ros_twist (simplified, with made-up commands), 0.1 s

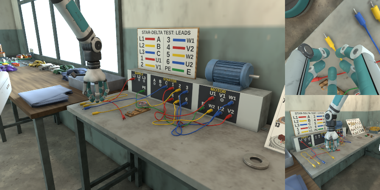R 491 291 81, 0 1 -100, 98 20 1, 29, tips 0 -22 146, 21 -7 147, 13 18 147, -14 18 147, -21 -7 146. Camera 290 -667 403, 40 86 -31, 91 -42 -1

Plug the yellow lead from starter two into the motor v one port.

twist: {linear: {x: -0.002, y: -0.001, z: -0.011}, angular: {x: 0.00, y: 0.01, z: -0.05}}
gripper: {position: 0.029}
thumb: {thumb_x: 0.000, thumb_y: 0.000, thumb_z: 0.000}
index: {index_x: 0.000, index_y: 0.000, index_z: 0.000}
middle: {middle_x: 0.000, middle_y: 0.000, middle_z: 0.000}
ring: {ring_x: 0.000, ring_y: 0.000, ring_z: 0.000}
little: {little_x: 0.000, little_y: 0.000, little_z: 0.000}
